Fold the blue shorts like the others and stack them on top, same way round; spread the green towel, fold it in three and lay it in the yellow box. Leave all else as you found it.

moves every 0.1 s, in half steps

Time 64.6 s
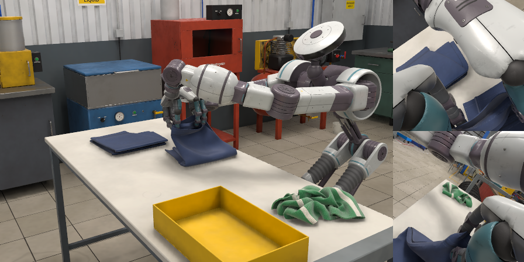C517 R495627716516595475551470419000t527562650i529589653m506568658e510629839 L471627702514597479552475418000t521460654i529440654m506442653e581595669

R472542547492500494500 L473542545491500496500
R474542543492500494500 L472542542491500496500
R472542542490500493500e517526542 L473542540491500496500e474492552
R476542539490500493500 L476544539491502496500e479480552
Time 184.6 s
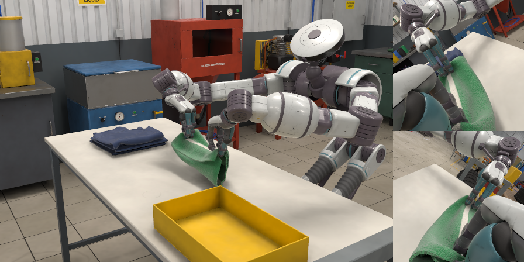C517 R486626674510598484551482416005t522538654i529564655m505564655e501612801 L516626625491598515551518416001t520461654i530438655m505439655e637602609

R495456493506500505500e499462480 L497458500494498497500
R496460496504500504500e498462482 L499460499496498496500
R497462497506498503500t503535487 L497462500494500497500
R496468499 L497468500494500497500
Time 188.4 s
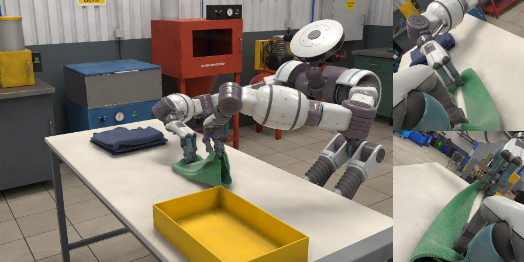C517 R488654673515596475551471419005t522539654i529564655m505564655e503631807 L514630629500600500553500415001t520461654i530439654m505439655e632597611

L500500500
R500502500
hold
hold
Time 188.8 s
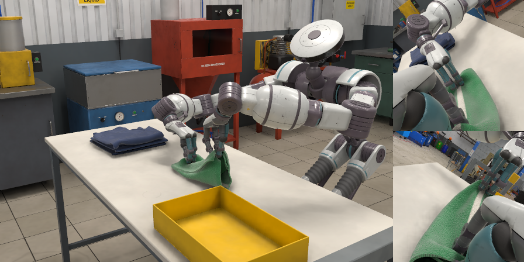C517 R488654673515596475551471419005t522539654i529564655m505564655e503631807 L514630629500600500553500415001t520461654i530439654m505439655e632597611

hold
R500502500 L497500500
hold
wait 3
L503506497501500501500
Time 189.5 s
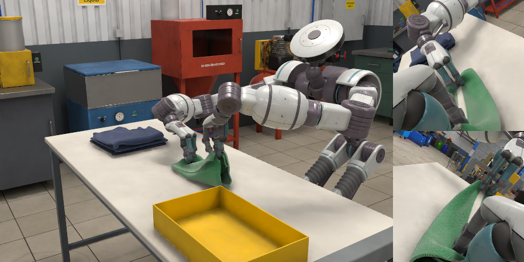C517 R488654673515596475551471419005t522539654i529564655m505564655e503631807 L514630629500600500553500415001t520461654i530439654m505439655e632597611

L504512496503500503500
L504518493506500503500
L504520493507500504500
L505524491507498504500
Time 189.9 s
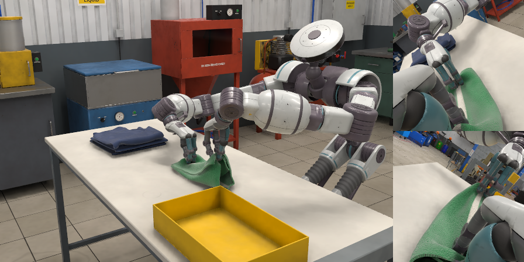C517 R488654673515596475551471419005t522539654i530564655m505564655e503631807 L514633628498600504553504415001t520461654i530439655m505439655e634601610

L507528490506498505500
L507528490506500505500
L505528491507500504500
L504526493507500504500
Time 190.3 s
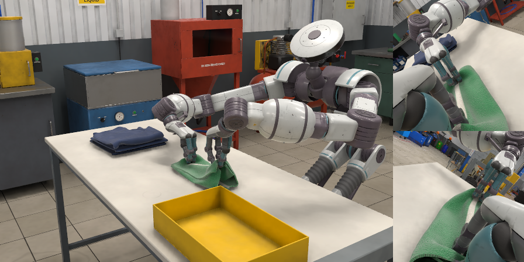C517 R488654673515596475551471419005t522539654i530564655m505564655e503631807 L515639626494600508553510416001t520461654i530439655m505439655e637606609

L504524493507500504500
L504520493507500504500e510512498
L504516493
L503510497501500501500
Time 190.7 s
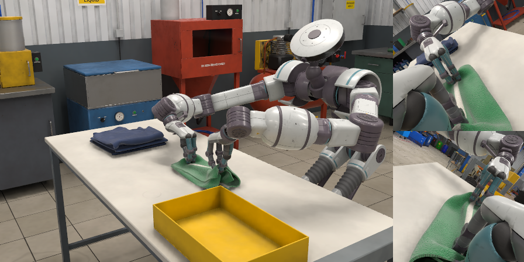C517 R488654673515596475551471419005t522539654i529564655m505564655e503630807 L516643625492599513553515416001t520461654i530439655m505439655e639609609

hold
hold
hold
hold
L501504499501500501500
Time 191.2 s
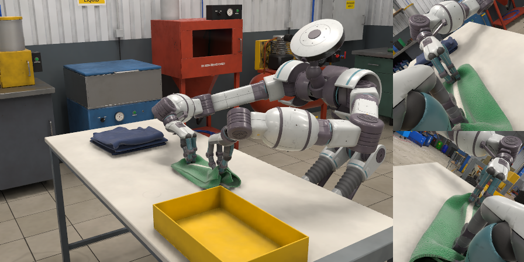C517 R488654673515596475551471419005t522539654i530564655m505564655e503631807 L516644625492599513552515416001t520461654i530439655m505439655e639609608

L500508497503500503500
L501514496506500503500
L503516497506500503500
L503520497506500503500
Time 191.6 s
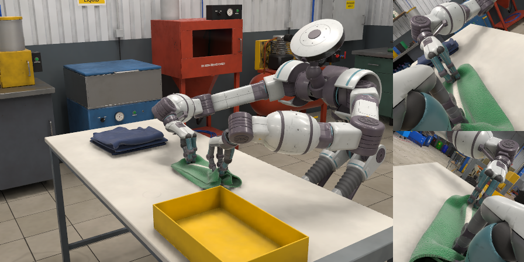C517 R488654673515596475551471419005t522539654i530564655m505564655e503631807 L516646624490598516552519417001t520460654i530439655m505439655e640612608

L501520499506500503500
L501520496506500503500
L501522496506500505500
L503520497506500505500
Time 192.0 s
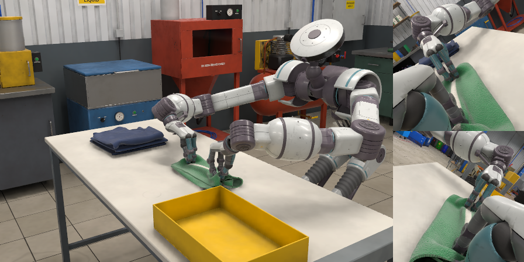C517 R488654673515596475551471419005t522539654i530564655m505564655e503631807 L517651624488597520551523418001t520460653i530438655m505439655e642616608

L503518497506500503500
L503514497504500501500
L500514497503500503500
hold
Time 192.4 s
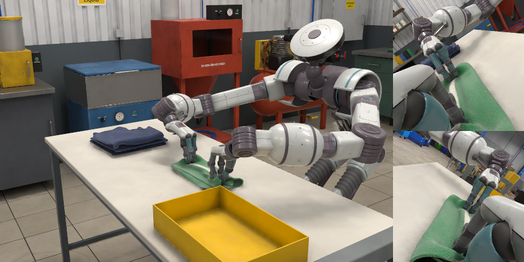C517 R488654673515596475551471419005t522539654i530564655m505564655e503631807 L517653624485596523551527418001t520460653i530438655m505439655e643619608

hold
hold
hold
R500500500501500501500t502530489i499481492m501493495 L501504499499500499500t504473491i499516493m501506496
R499500501503500503500t501512496i500501499m501507499 L503502497497500497500t502490496i500497499m500491499
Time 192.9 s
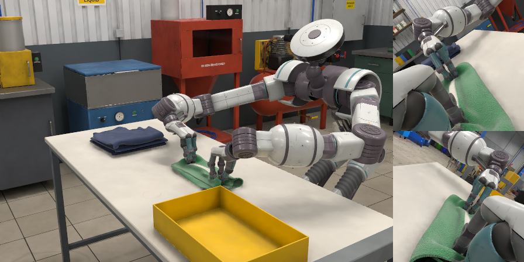C517 R488654673515596476551471419005t522539654i529565655m505564655e503630807 L517654623485596523551527418001t521460654i532439655m505439655e643619608

R497500503503500503500t500491499i501520500m501518500 L504500496496500496500t501510500i500476501m500476500
R497500503504500501500t500483499i502526499m501521500 L503500494t500518500i497471500m501471501e500486497
R497498503506500503500t500480500i501525498m500519499 L501498496497500497500t501521501i497476499m501479500
R497496506506500503500t500488500i501513499m500514500 L503494494496500499500t500511500i497482498m501489499
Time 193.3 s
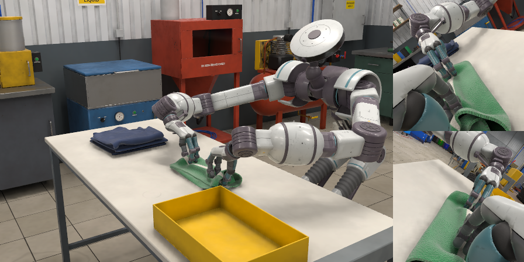C517 R487654674513597479551475418042t521526653i530590655m506586654e503629806 L518654622487597521551524418043t521474653i530411655m506410655e643617608

R496494507504500504500t500497500i500504500m500507500 L505494494494500497500t500503500i499494499
R496494507504500504500i500499500 L505494494494500497500i501499500m500499500
R496494507504500504500i500499500 L503494494497500497500i501503501
R496496507506500503500 L504494493497500497500
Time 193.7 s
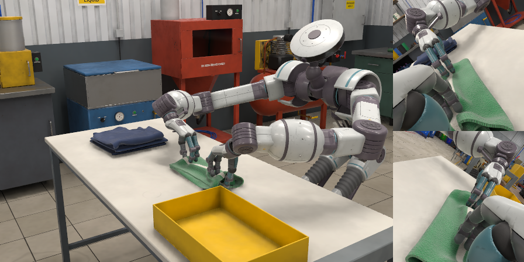C517 R486653675511598482552479417051t522522653i530593654m506593654e502627807 L519652621489598517552521417051t521478653i530406654m506407654e643615608

R493496507506500503500 L504494493496500496500
R493494507506500503500e497482500 L505492491494500497500
R493492510504500504500 L507492490494500497500
R493492513504500504500 L508492488494500497500
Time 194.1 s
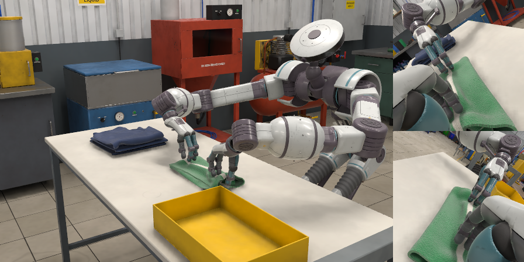C517 R485652677508599486552483416050t522522653i530593654m506593654e502624807 L520651619491599514552517416050t521477653i530407655m506407654e643613608

R491494516507500504500 L508492488494500495500
R488492516507500504500 L508490486494500495500
R489490515507500504500 L507490487493500496500
R495488512506500503500 L507488490493500496500
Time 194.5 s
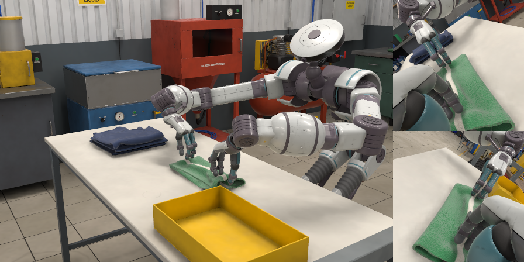C517 R482650681506599490552489416050t522522653i530593654m506593654e501621808 L522649616494599509553511416050t521477653i530407655m506407654e643611607

R497482506506500503500 L504484496
R499480501503502503500 L501478499497498497500
R500472500503502503500 L500472500499496499500
R500464500501504501500 L499466501499496499500
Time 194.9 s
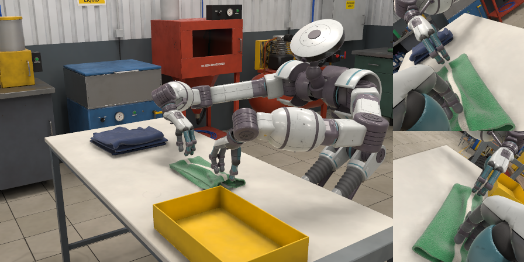C517 R482646682504600493552492415050t522522653i530593654m506593654e501618807 L522645615496600507554508416050t521477653i530407655m506407654e643608607

R500456500e497470497 L500462500499496499500e500476497
R500458500501502501500 L500462500e500474500
R500472500501502501500 L500474500
hold
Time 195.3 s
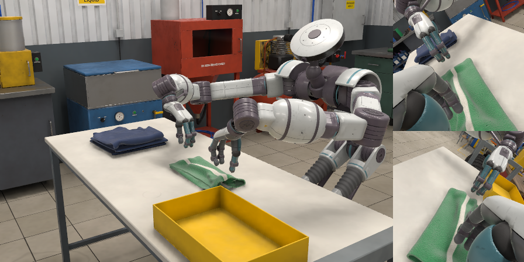C517 R482637682503600494550493414050t522522653i530593654m506593654e500613807 L522637615496600506556507417050t521477653i530407655m506407654e643604607

R500502500
hold
hold
hold
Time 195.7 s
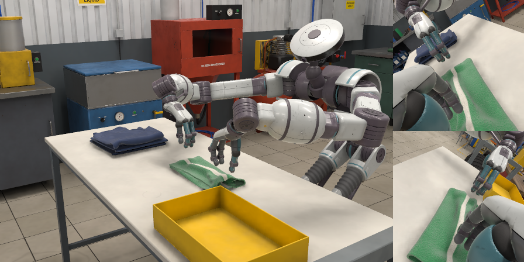C517 R482638682503600494550493414050t522522653i530593654m506593654e500613807 L522638615496600506556507417050t521477653i530407655m506407654e642604607

R500498500 L501498501
R500498500
hold
hold
hold
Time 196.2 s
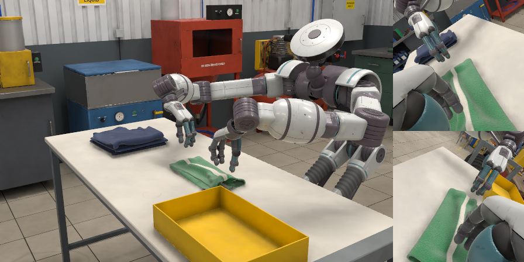C517 R482637682503600494550493414050t522522653i530593654m506593654e500613807 L522637615496600506556507417050t521477653i530407655m506407654e643604607

R498500496501510499500t500499500i500501500m500501500 L497500500499490499500t500501500i500499500m500499500
R498502490501520499500 L494502500499480499500
R500502489503524500500 L493502502499474499500
R500502489503526500500 L492502500500474497500
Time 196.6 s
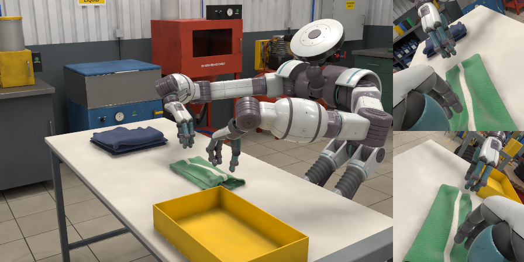C517 R482638680503600495538494408052t522522653i530594654m506594654e500612808 L521638616497600505567506426052t521478653i530406655m506406654e645604606

R495502487501530501500 L492502500500472497500
R495504487501532501500 L490502499500468497500
R497502486501532499500 L490502502499468499500e522488493
R498502485501532499500 L490502502499468499500e524484495
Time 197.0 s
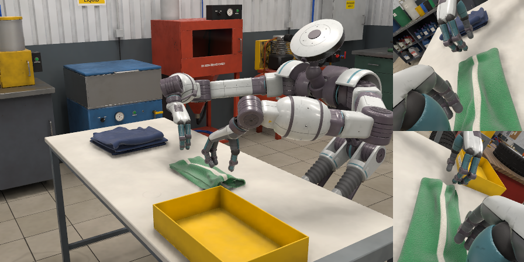C517 R481638677503600496515496401052t521522653i530594654m506594654e500611810 L519638616498600504582504443052t521478653i530406655m506406654e649602605

R496504483503534500500 L492504500499466499500
R496502483503536500500 L489502500499464499500
R496502483501536501500e499480501 L489504500500464497500
R496504483501536501500e499478499 L489504500500462497500
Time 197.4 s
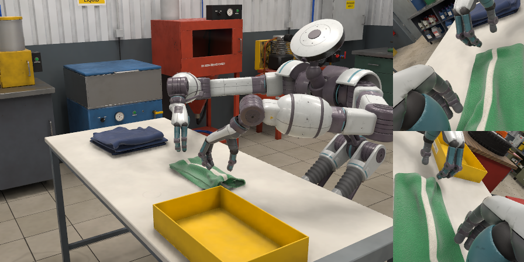C517 R480639674502600497489498401052t521522653i530594654m506594654e500608810 L517639615500600503594501466052t521478653i530406655m506406654e652599605

R496504483503538500500 L489502500499462499500
R496504483503538500500 L487502502499462499500
R496504483504538501500 L489504500499464499500e503480500
R494504483504538501500 L489504500497464497500e499478501
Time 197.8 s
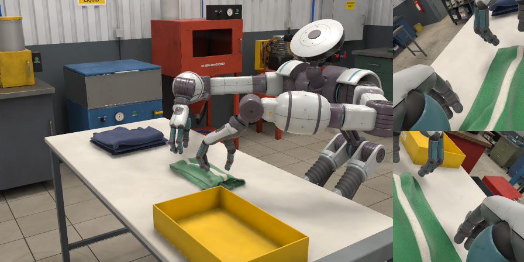C517 R479640670503600499462501407052t521522653i530594654m506594654e500605807 L514640615500600503600500493052t521478653i530406655m506406654e652595605

R494502483503536500500 L489502500498464496500e492478503
R496502483503536500500 L487502502500464497500e487478505
R496504483504534501500 L487504502497464497500
R496504483504534501500 L489502500497466497500
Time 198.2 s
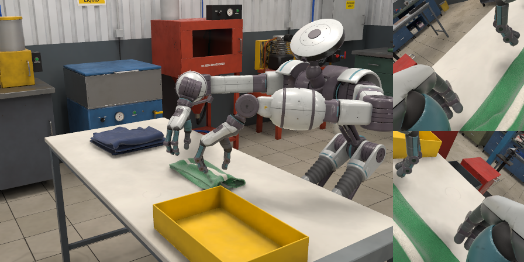C517 R478640667503600501440503420052t521522653i530594654m506594654e500602802 L512640616502600502598497520052t521478653i530406655m506406654e650591606

R497504486504532501500 L492504500498468496500
R497502486501532501500 L490504499500468497500
R497502486501530501500 L490504502499470499500
R497502486504528501500e504486466 L490502502497472497500
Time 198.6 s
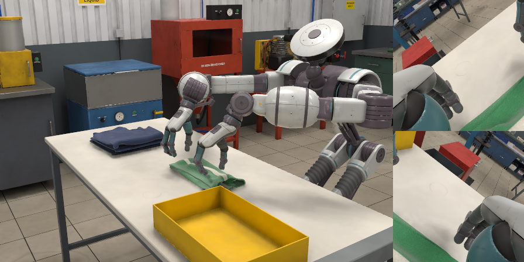C517 R477641664504600501423504436052t521522653i530594654m506594654e501601796 L510641616503600503591496542052t521478653i530406655m506406654e646589607

R497502489504526501500e504484469 L492502500497476497500
R498502490503522500500 L493502502500478497500
R498502493 L496500502499486499500
R500500497501504501500
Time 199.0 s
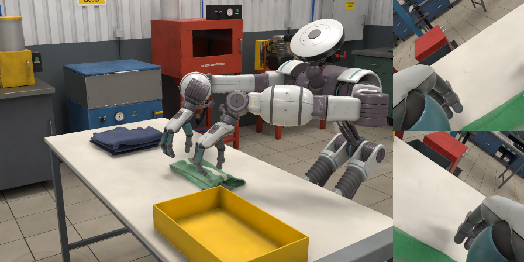C517 R477641662505600503416505447052t521522653i530594654m506594654e501599790 L509641616504600503584495553052t521478653i530406655m506406654e643588608

hold
hold
R500500500
hold
L500502500
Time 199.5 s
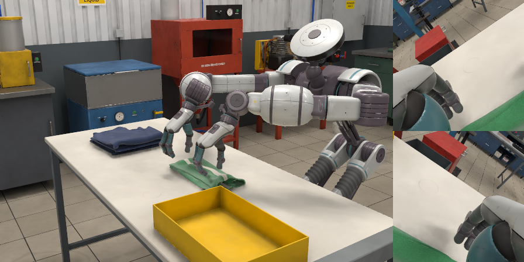C517 R477641662504600503415505447052t521522653i530594654m506594654e501598790 L509641616504600502585495553052t521478653i530406655m506406654e643588608

R499502499 L500502500e500496500
Le500496500
hold
hold
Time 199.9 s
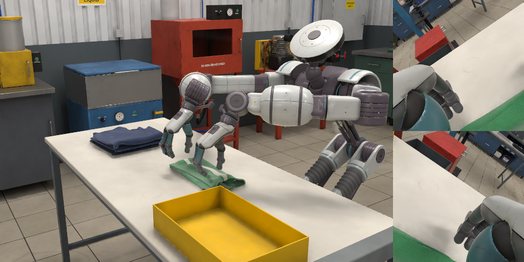C517 R477641662504600503415505447052t521522653i530594654m506594654e501599790 L509642616504600502585495553052t521478653i530406655m506406654e643587608

hold
R497504503 L499504499501500499500t500499500i500501500
R496508504501500499500t500507500i500497500m500498500 L497508497t500493499i500504499m500502499
R493514505501500496500t500501500i500499500m500499500 L494514497503500497500t500498500i500501500m500501500
